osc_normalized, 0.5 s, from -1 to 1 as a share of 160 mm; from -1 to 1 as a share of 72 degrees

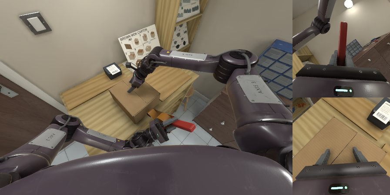R 563 56 950, 9 57 -82, 99 -15 0, 75. L 273 -169 1002, 26 -89 37, -59 -45 -67, 22. Base. Head -6 56. Camera 125 -8 1454, 55 -6 -83, -10 -99 0

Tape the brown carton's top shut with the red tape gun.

[0.000, 0.000, 0.000, 0.000, 0.000, 0.000, -0.36, -0.048, -0.047, -0.133, 0.049, -0.063, 0.001, 1.00, 0.000, 0.000, 0.000, 0.000, 0.000]
